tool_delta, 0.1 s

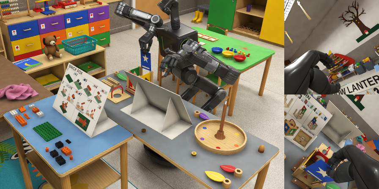R 40 811 1943, -4 100 -3, -68 -5 -73, 0, tips 15 39 124, 24 54 125, 6 52 125, -10 43 56, -22 41 51. L 130 740 1508, -42 64 -65, 35 77 54, 46, tips 15 -16 124, 24 -77 125, 6 -77 125, -10 -41 66, -22 -39 60. Base. Camera 1812, 1 51 86, 100 -2 0

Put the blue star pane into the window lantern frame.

R504500504500497500501t499511496i499495498m500494497r500500500l501499501 L500500500500500500499t500500500i500499500m500499500r500500500l500500500 B500500500
